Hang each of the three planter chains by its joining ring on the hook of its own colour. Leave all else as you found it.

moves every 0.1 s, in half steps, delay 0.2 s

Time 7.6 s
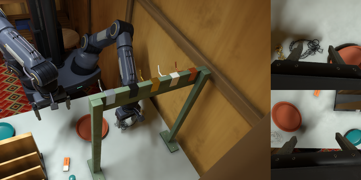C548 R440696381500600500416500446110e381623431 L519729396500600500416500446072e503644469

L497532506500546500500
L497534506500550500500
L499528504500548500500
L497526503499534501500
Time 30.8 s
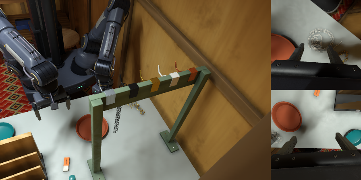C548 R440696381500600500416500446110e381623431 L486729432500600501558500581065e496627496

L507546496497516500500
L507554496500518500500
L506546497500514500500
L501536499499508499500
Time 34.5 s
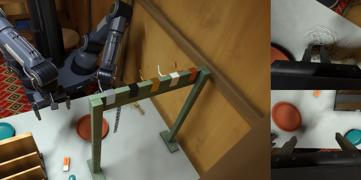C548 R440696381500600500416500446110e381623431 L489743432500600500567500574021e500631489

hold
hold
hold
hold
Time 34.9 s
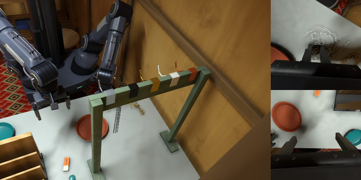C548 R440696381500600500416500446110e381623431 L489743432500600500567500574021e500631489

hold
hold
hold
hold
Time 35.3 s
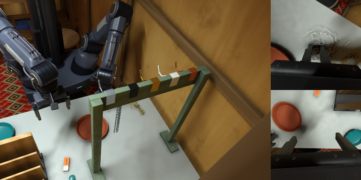C548 R440696381500600500416500446110e381623431 L489743432500600500567500574021e500631489

hold
hold
hold
hold
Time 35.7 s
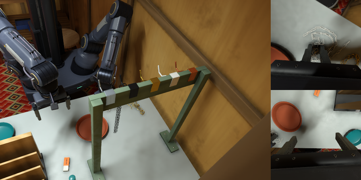C548 R440696381500600500416500446110e381623431 L489743432500600500567500574021e500631489

hold
hold
L493492507500500500519
L489482512
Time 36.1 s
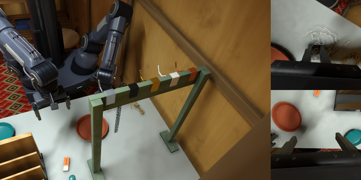C548 R440696381500600500416500446110e381623431 L489743432500600500567500574021e500631489

L486470512
L490462507
L493460507
L496464504
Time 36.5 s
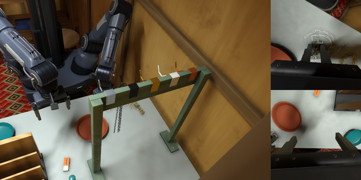C548 R440696381500600500416500446110e381623431 L487739434500600499567500574030e499630491

L497476503
hold
hold
hold
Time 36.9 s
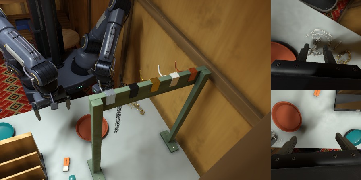C548 R440696381500600500416500446110e381623430 L487733434500600500567500574040e497628496

hold
hold
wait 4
R503500503501498499460 L499498501497500500500
R516506510505492491460 L504498498490504496500
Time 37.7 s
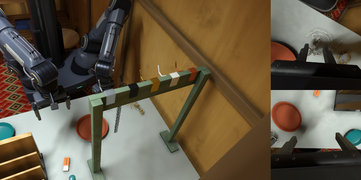C548 R440696381500600500416500446110e381623430 L487733434500600500567500574040e497628496

R533512518511484486460 L511496497481510493500
R550520529518476478460 L517494494474514492500
R563524535522470471460 L520494494469514489500
R569526538525466468460 L521494492466516489500
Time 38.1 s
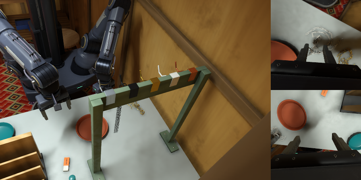C548 R446698384508599508422511438076e383624428 L489733433503599488572506570040e497626501

R567526539525466468460 L518492492466516489500
R567526542525466468467 L521490492467516488500
R565526542525468468500 L518490492469516489500
R563524544525468468500 L514492494471514489500
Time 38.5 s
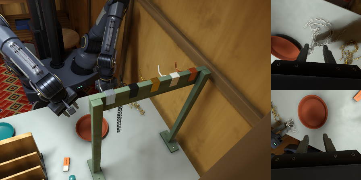C548 R460704391525593529444538426026e387628421 L493732431508593465580515559040e495624510

R560526544525468468500 L511494497477512492500
R556526545525466468500 L504494498487508496500
R553526548525466468500 L503496500
R549526550525468468500
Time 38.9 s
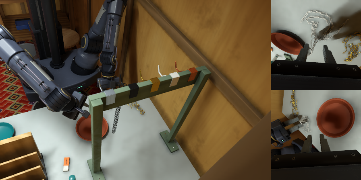C548 R472709399534581548469558425021e391633414 L495731430509586450585519549040e493624514

R547528553525468468500
R542530557523470470500
R537530557522472474500
R530528553514482483500
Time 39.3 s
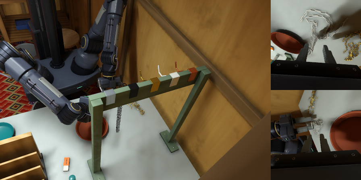C548 R482715409536563569501574433021e398643403 L496730430509586450585519549040e493624514

R524526542
R513514527
hold
R499500501
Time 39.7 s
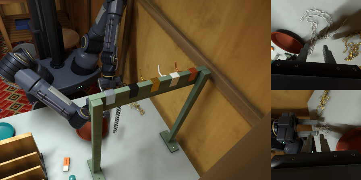C548 R488721419534553578515578440021e404651398 L496730430509586450585519549040e493624514

hold
hold
hold
hold
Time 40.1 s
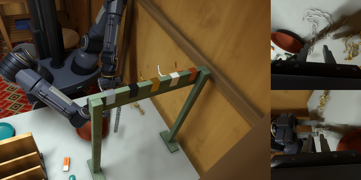C548 R489721419534553578515578440021e405651398 L496730430509586450585519549040e493624514

hold
R499498501500500500493
R499500504
R502504507
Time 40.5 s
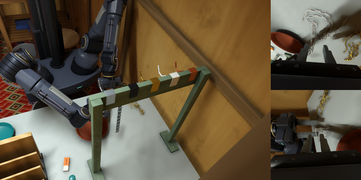C548 R489721419534553578515578440021e405651398 L496730430509586450585519549040e493624514

R502506510501500501500
R503506511
R503506511
R503506511
